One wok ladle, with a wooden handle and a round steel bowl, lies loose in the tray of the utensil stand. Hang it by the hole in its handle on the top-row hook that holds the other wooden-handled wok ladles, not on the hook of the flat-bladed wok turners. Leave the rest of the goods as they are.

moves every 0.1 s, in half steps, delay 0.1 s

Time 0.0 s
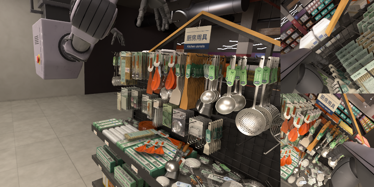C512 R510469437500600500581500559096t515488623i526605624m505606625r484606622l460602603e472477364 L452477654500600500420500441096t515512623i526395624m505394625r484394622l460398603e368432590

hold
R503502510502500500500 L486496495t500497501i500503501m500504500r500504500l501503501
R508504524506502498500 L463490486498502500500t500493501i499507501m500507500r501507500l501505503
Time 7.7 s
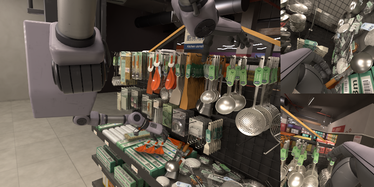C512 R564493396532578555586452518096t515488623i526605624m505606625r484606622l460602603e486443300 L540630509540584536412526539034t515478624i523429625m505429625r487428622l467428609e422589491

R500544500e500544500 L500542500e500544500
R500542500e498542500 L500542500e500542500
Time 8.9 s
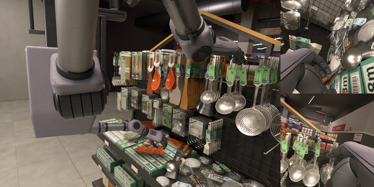C512 R564505396532578554586452519096t515488623i526605624m505606625r484606622l460602603e485455300 L541640510542583537412526540034t515478624i523429625m505429625r487428622l467428609e422602492

L568474550506512504500
L578498555502508504500
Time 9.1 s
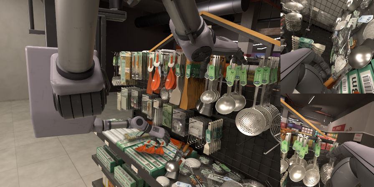C512 R564505396532578554586452518096t515488623i526605624m505606625r484606622l460602603e485455300 L547636514543582537414526544034t515478624i523429625m505429625r487428622l467428609e426601495

L582522555498502502500
L575542549494496500500
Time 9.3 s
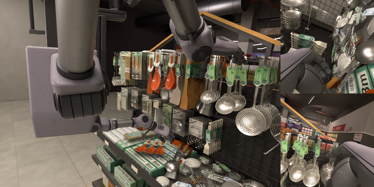C512 R564505396532578554586452518096t515488623i526605624m505606625r484606622l460602603e485455300 L555636521543583536415524547034t515478624i523429625m505429625r487428622l467428609e436600496

L565548540496492500500
L550548531498490500500
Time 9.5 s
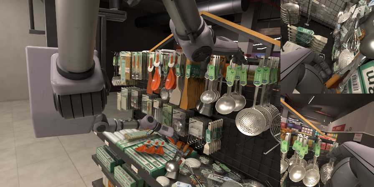C512 R564505396532578554586452518096t515488623i526605624m505606625r484606622l460602603e485455300 L563641525542584534414525545034t515478624i523429625m505429625r487428622l467428609e446599495

L533538520498490498500
L515524509
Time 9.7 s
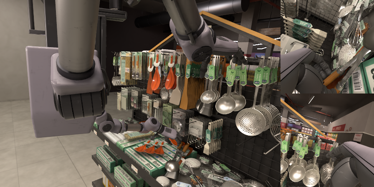C512 R564505396532578554586452518096t515488623i526605624m505606625r484606622l460602603e485455300 L568645528541584535413525542034t515478624i523429625m505429625r487428622l467428609e454598494

L504510504
hold
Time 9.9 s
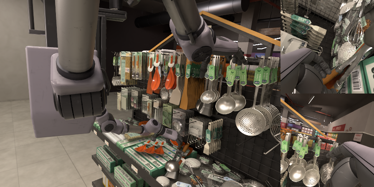C512 R564505396532578554586452518096t515488623i526605624m505606625r484606622l460602603e485455300 L569647529541584535412526540034t515478624i523429625m505429625r487428622l467428609e457597493

hold
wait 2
L511510509
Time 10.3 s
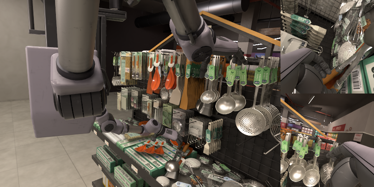C512 R564505396532578554586452518096t515488623i526605624m505606625r484606622l460602603e485455300 L569647529541584536412526540034t515478624i523429625m505429625r487428622l467428609e457597493

L521522519
L530534524500498500500
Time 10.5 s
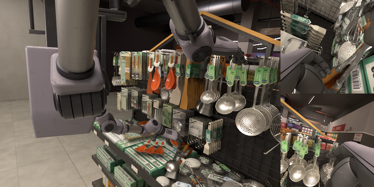C512 R564505396532578554586452518096t515488623i526605624m505606625r484606622l460602603e485455300 L569648530541584536412526540034t515478624i523429625m505429625r487428622l467428609e459597493

L530538524
L523536520
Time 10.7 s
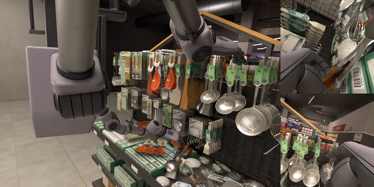C512 R564505396532578554586452518096t515488623i526605624m505606625r484606622l460602603e485455300 L572651532541584536412526540034t515478624i523429625m505429625r487428622l467428609e464595493

L517528515
L509520509
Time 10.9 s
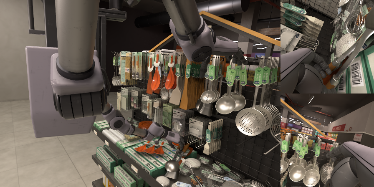C512 R564505396532578554586452518096t515488623i526605624m505606625r484606622l460602603e485455300 L575655534541584535412526539034t515478624i523429625m505429625r487428622l467428609e471591493

L504512504
L502506502
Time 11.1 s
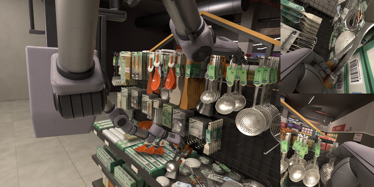C512 R564505396532578554586452518096t515488623i526605624m505606625r484606622l460602603e485455300 L576657535541584536412526539034t515478624i523429625m505429625r487428622l467428609e475589492

hold
hold
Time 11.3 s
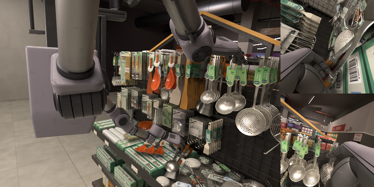C512 R564505396532578554586452518096t515488623i526605624m505606625r484606622l460602603e485455300 L576658535541584536412526539034t515478624i523429625m505429625r487428622l467428609e477588492

hold
Lt500497500i500504500m500503500r500504500l501503500
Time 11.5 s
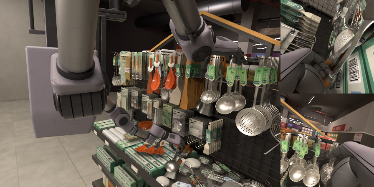C512 R564505396532578554586452518096t515488623i526605624m505606625r484606622l460602603e485455300 L576658536541584536412526539034t515478624i523429625m505429625r487428622l467428609e477588492

Lt500496500i500505500m500505500r500505500l501505500
Lt500496500i500505500r500505500
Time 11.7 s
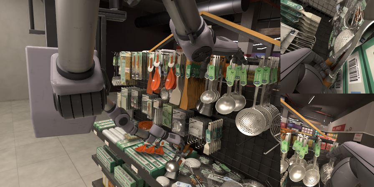C512 R564505396532578554586452518096t515488623i526605624m505606625r484606622l460602603e485455300 L576658536541584536412526539031t515476624i522431625m505430625r487430622l467429609e477588492

Lt500496500i499505500m500505500r500505500l501505500
Lt500497500i499505500m500505500r500505500l501505500
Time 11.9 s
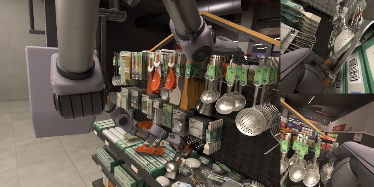C512 R564505396532578554586452518096t515488623i526605624m505606625r484606622l460602603e485455300 L576658536541584536412526539025t515474624i522434625m505433625r487433622l468432609e477588492

Lt500497500i499505500m500505500r500505500l501505500
Lt500496500i499506500m500505500r500505500l501505500
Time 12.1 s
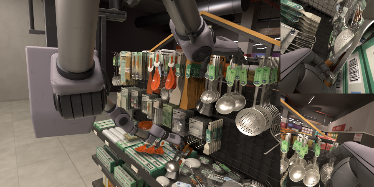C512 R564505396532578554586452518096t515488623i526605624m505606625r484606622l460602603e485455300 L576658536541584536412526539020t515472624i522437626m505436625r488437622l468436609e477588492

Lt500499500i499506500m500505500r500505500l501505500
Lt500495499i500504499m500501499r501506500l501506500
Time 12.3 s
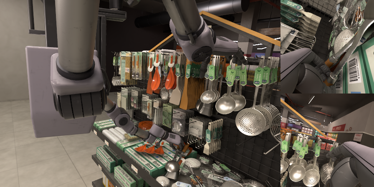C512 R564505396532578554586452518096t515488623i526605624m505606625r484606622l460602603e485455300 L576658535541584536412526539018t515472625i522440626m505438626r488439622l469439609e477588492

Lt501481494i499509496m500504498
Lt503468487i499514493m500506496
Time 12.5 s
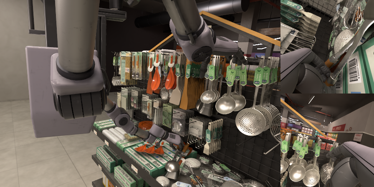C512 R564505396532578554586452518096t515488623i526605624m505606625r484606622l460602603e485455300 L576658535541584536412526539017t515472625i521441626m505439625r488443622l470442609e477588492

Lt504466485i499517492m500509496
L500494500i498519492m500511496r500505498
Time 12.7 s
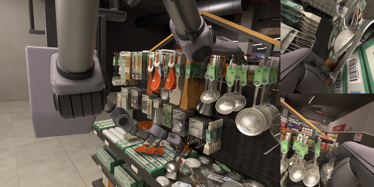C512 R564505396532578554586452518096t515488623i526605624m505606625r484606622l460602603e485455300 L576658536541584536412526539014t515469624i522440625m505438625r488444622l470444609e477588492

L498482496r500506497l500501500
L489468489
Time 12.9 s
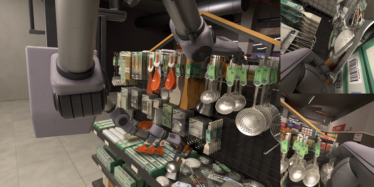C512 R564505396532578554586452518096t515488623i526605624m505606625r484606622l460602603e485455300 L576657535541584536412526539014t515468624i522440625m505438625r488444622l470444609e476588492

L476452474
L467448460r500504499
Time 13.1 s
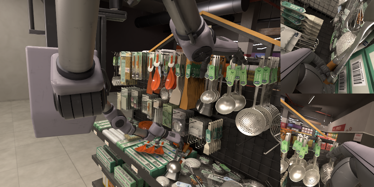C512 R564505396532578554586452519096t515488623i526605624m505606625r484606622l460602603e485455300 L575654534541584537412526539014t516469624i522440625m505439625r488445621l470444609e472591493

L465454456
L474470466
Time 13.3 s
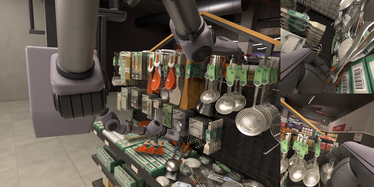C512 R564505396532578555586452519096t515488623i526605624m505606625r484606622l460602603e485455300 L571648530541584537412526539014t515468624i522440625m505439625r488444621l470444609e463595493

hold
hold
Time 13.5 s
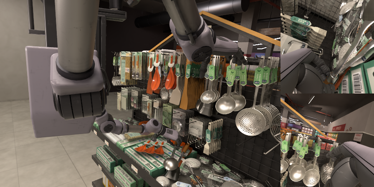C512 R564505396532578554586452519096t515488623i526605624m505606625r484606622l460602603e485455300 L569646527541584537412526539014t515468624i522440625m505439625r488444622l470444609e457598493

hold
hold
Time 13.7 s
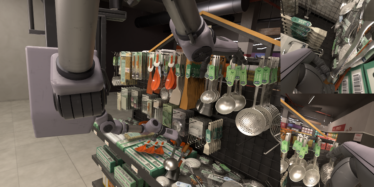C512 R564505396532578555586452518096t515488623i526605624m505606625r484606622l460602603e485455300 L569646527541584537412526539014t515468624i522440625m505439625r488445622l470444609e456598493

L485486481502504500500
L467472462508508499500
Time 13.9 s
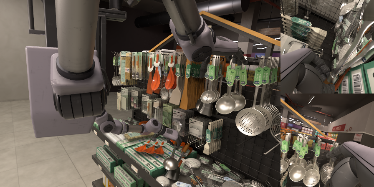C512 R564505396532578554586452518096t515488623i526605624m505606625r484606622l460602603e485455300 L569645526541584537412526539014t515468624i522440625m505439625r488445622l470444609e456598493

L446460446514512499500
L437452434518516499500
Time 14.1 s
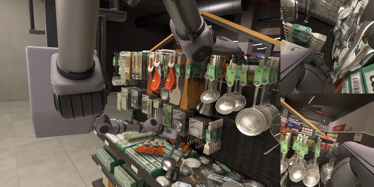C512 R564505396532578554586452519096t515488623i526605624m505606625r484606622l460602603e485455300 L565642522542582539413525543014t516468624i522440625m505439625r488445622l470444609e451600492

L435446428520516497500
L435442430522516495500
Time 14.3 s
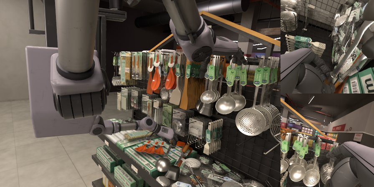C512 R564505396532578554586452519096t515488623i526605624m505606625r484606622l460602603e485455300 L558637515545579542416522550014t516468624i522440625m505439625r488445622l470444609e442602491

L439434432524518492500
L446430436527520490500
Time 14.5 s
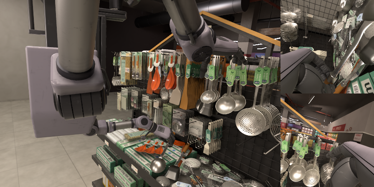C512 R564505396532578555586452519096t515488623i526605624m505606625r484606622l460602603e485455300 L552630508550574546420519556014t516468624i522440625m505439625r488445622l470444609e433603491

L458426447529518486500
L467428458529516482500
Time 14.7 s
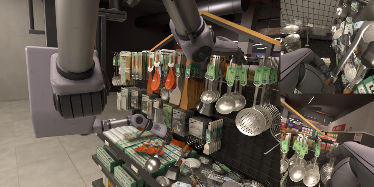C512 R564505396532578555586452519096t515488623i526605624m505606625r484606622l460602603e485455300 L547623501556567550424516563014t516468624i522440625m505439625r488445622l470444609e426603490

L478428471527516480500
L487430479527514478500
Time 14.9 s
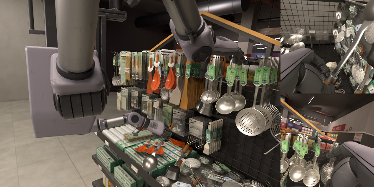C512 R564505396532578555586452519096t515488623i526605624m505606625r484606622l460602603e485455300 L544615498563557553429514569014t516468624i522440625m505439625r488445622l470444609e420602491

L495430484526514476500
L501430488526514476500
